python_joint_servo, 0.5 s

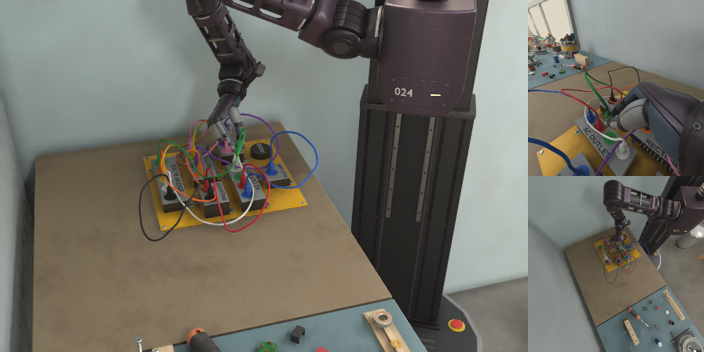R joints 155 60 91 134 -90 -79 -143, 172 -372 107, 41 50 -76, 81 -59 5, 1, tips 15 29 106, 13 49 107, 5 37 55, -8 35 49, -18 35 44. Torso joints 642. Base. Camera 1349 -5 829, -81 -21 -55, -24 97 -1
arm.servo_j([2.697, 1.044, 1.582, 2.339, -1.564, -1.382, -2.504])
arm.gripper.move(0.001)
arm.move_thumb(0.015, 0.029, 0.106)
arm.move_index(0.013, 0.049, 0.107)
arm.move_middle(0.005, 0.037, 0.055)
arm.move_ring(-0.008, 0.035, 0.049)
arm.move_little(-0.018, 0.035, 0.044)
torso.move(0.642)
base.move(0.000, 0.000, 0.000)

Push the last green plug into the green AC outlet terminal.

arm.servo_j([2.756, 0.782, 1.563, 2.276, -1.691, -1.310, -2.243])
arm.gripper.move(0.000)
arm.move_thumb(0.013, 0.042, 0.102)
arm.move_index(0.015, 0.035, 0.103)
arm.move_ring(-0.008, 0.035, 0.048)
